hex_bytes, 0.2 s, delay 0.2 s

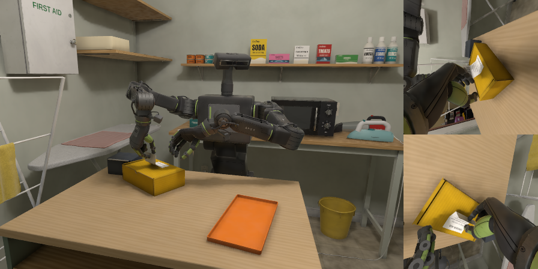R -205 315 1061, 35 77 53, -68 60 -42, 3, tips 15 34 125, 16 61 125, 6 44 74, -10 40 66, -21 39 60. L -84 310 1023, -51 75 -42, 70 8 -71, 26, tips 15 -28 123, 21 -67 124, 4 -70 125, -13 -72 122, -27 -73 109. Base. Camera 445, 0 21 98, 100 -1 0

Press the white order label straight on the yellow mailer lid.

80583880E800800800F7280080080080080080080080080080080080080080080082A6A985B8108907F3A68800800800800800800800800800800800800800800800800800800
